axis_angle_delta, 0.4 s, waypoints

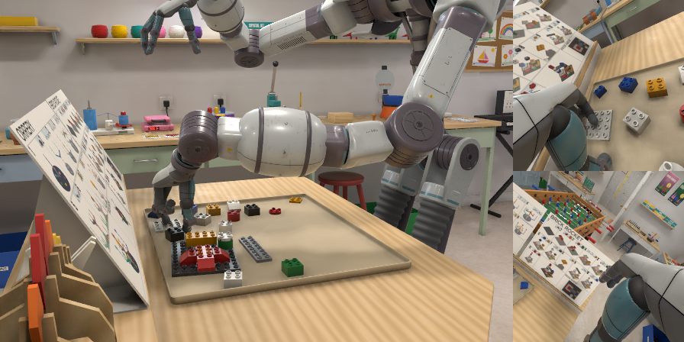R 648 -300 427, 0 0 -100, 100 0 0, 119, tips 21 -14 152, 30 130 154, 6 130 155. L 772 79 22, 1 -2 -100, -37 93 -3, 37, tips 22 -16 146, 23 -93 146, 8 -54 93. Camera 1064 1139 390, -42 -88 -22, -90 43 -1

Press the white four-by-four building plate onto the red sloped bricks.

right position: 0.2 -0.2 0.0; rotation: 0.85 0.08 -0.52 0.1; thumb: 0.0 0.0 0.0; index: 0.0 0.0 0.0; middle: 0.0 0.0 0.0
left position: 0.1 -0.8 1.0; rotation: 0.30 0.14 -0.94 4.3; gripper: 4.5; thumb: 0.0 0.0 0.0; index: -0.3 -1.6 0.2; middle: 0.0 0.0 0.0
